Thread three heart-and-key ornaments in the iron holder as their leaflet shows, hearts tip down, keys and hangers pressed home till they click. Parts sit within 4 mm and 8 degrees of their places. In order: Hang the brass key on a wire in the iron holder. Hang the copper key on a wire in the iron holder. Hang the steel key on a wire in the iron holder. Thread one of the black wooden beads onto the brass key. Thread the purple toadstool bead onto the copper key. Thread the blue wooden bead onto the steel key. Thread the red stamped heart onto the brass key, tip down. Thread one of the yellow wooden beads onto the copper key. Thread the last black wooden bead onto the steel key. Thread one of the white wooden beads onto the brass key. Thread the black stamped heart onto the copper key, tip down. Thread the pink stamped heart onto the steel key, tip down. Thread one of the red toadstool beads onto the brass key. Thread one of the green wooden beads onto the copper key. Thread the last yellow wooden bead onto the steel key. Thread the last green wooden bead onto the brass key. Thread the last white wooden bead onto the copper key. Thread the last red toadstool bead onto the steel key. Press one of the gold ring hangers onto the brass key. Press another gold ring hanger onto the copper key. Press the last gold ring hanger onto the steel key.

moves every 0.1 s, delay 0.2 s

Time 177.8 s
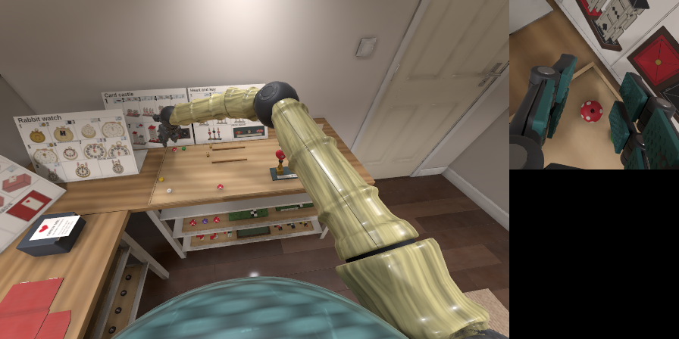C545 R387638441454579541568500574044e512556361 E493545

hold
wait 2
R501507503500500499491
R502514506
R501523505
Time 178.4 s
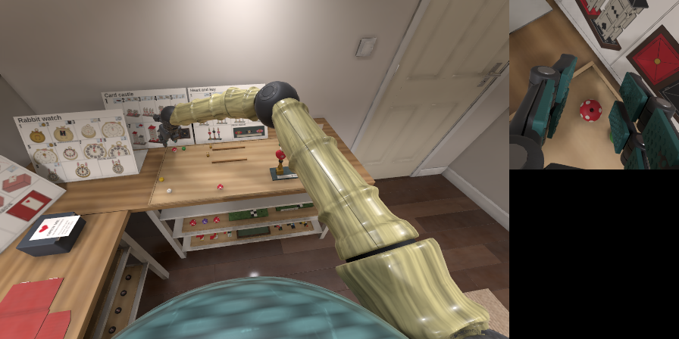C545 R387638441454579541568500574044e513555361 E493545

R501527503
R501523500501500500500
R501515500
R500507500
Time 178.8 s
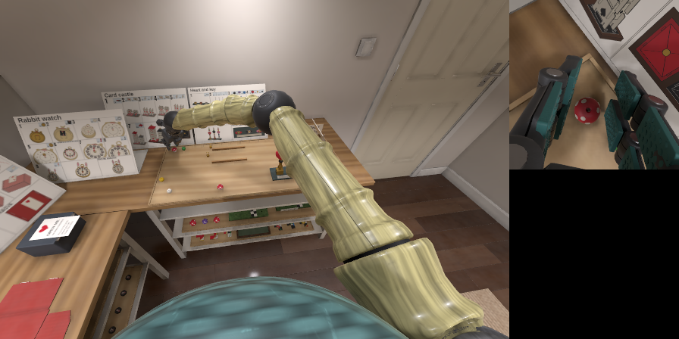C545 R388647443455579541567500574035e511562362 E493545

hold
hold
hold
hold
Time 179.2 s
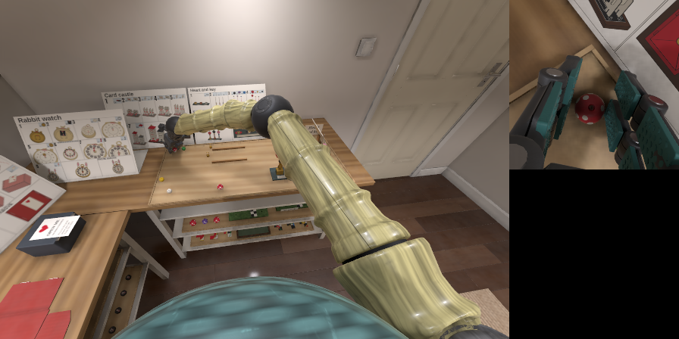C545 R388651443455579542567499574035e510564362 E493545

R500501500500500500487
hold
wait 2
R500499500
R500494500500500500494
